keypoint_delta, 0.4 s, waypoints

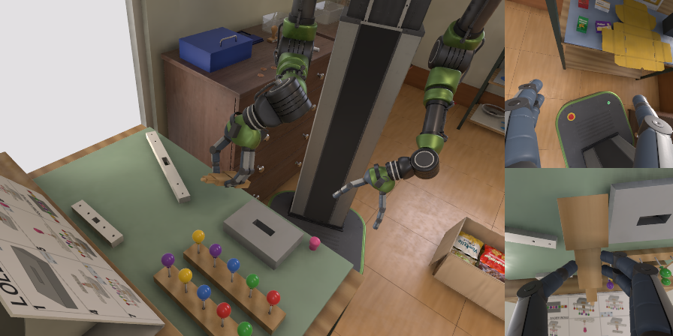R -11 543 598, -31 88 -36, 76 0 -64, 30, tips 0 -24 144, 12 23 146, -12 23 146. L 403 750 721, -44 83 -32, -76 -16 63, 126, tips 0 75 145, 12 -74 147, -12 -74 147. Base. Camera 1455, 7 65 76, 99 -10 0

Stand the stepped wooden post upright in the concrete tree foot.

R567507504463436432441436451t500524490i500482494m500481493 B500500500
